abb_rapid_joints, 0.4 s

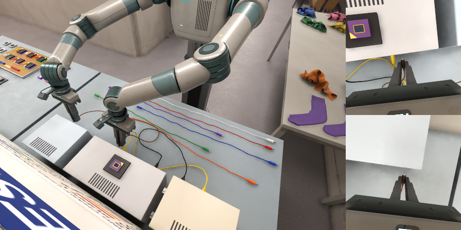R joints 65 44 -71 77 -113 78 -149, 728 -373 83, 17 0 -99, 0 -100 0, 12. L joints 85 0 -111 61 -92 60 -115, 730 -79 82, 18 -9 -98, 1 -100 9, 12. Torso joints 840. Base. Camera 932 290 729, -55 -28 -78, -46 89 1
T_ROB_R: MoveAbsJ [64.6,43.8,-71.1,76.6,-113.1,77.9,-148.9], vmax, fine, tool0;
T_ROB_R: g_MoveTo 12.5;
T_ROB_L: MoveAbsJ [84.6,-0.3,-110.5,60.6,-92.2,59.9,-114.9], vmax, fine, tool0;
T_ROB_L: g_MoveTo 12.5;
Set_torso [840.1];
Set_base [0.0,0.0,0.0];

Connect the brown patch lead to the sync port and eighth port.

T_ROB_R: MoveAbsJ [64.9,43.0,-71.2,75.2,-113.0,77.9,-149.6], vmax, fine, tool0;
T_ROB_R: g_MoveTo 0.5;
T_ROB_L: MoveAbsJ [84.5,-0.6,-110.4,59.7,-92.0,60.0,-115.5], vmax, fine, tool0;
T_ROB_L: g_MoveTo 0.5;
Set_base [0.1,0.0,0.0];
